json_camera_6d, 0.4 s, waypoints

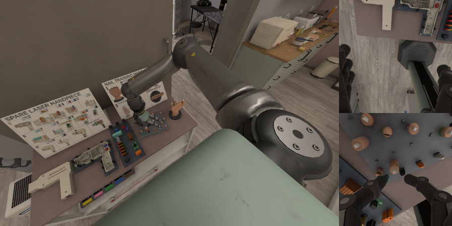R -163 80 757, 5 60 80, 100 -3 -4, 26, tips 0 -23 144, 23 103 129, 0 21 146, -23 103 129. L -491 181 304, 0 60 80, 82 -46 34, 126, tips 0 76 145, 23 -74 147, 0 -74 147, -23 -74 147. Base. Head -35 53. Camera 744, 0 -60 -80
{"right": {"position": [-0.163, 0.080, 0.757], "rotation": [-0.003, -0.801, 0.598, 0.999, -0.031, -0.036], "gripper": 0.026, "thumb": [0.000, -0.023, 0.144], "index": [0.023, 0.103, 0.129], "middle": [0.000, 0.021, 0.146], "ring": [-0.023, 0.103, 0.129]}, "left": {"position": [-0.491, 0.181, 0.304], "rotation": [-0.572, -0.657, 0.491, 0.820, -0.457, 0.343], "gripper": 0.126, "thumb": [0.000, 0.076, 0.145], "index": [0.023, -0.074, 0.147], "middle": [0.000, -0.074, 0.147], "ring": [-0.023, -0.074, 0.147]}, "base": [0.000, 0.000, 0.000], "head": [-0.609, 0.926]}

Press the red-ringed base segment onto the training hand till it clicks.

{"right": {"position": [-0.163, 0.086, 0.767], "rotation": [0.006, -0.801, 0.599, 0.999, -0.020, -0.036], "gripper": 0.026, "thumb": [0.000, -0.023, 0.144], "index": [0.023, 0.103, 0.129], "middle": [0.000, 0.020, 0.146], "ring": [-0.023, 0.103, 0.129]}, "left": {"position": [-0.491, 0.181, 0.304], "rotation": [-0.572, -0.658, 0.491, 0.820, -0.457, 0.344], "gripper": 0.126, "thumb": [0.000, 0.076, 0.145], "index": [0.023, -0.074, 0.147], "middle": [0.000, -0.074, 0.147], "ring": [-0.023, -0.074, 0.147]}, "base": [0.000, 0.000, 0.000], "head": [-0.608, 0.926]}
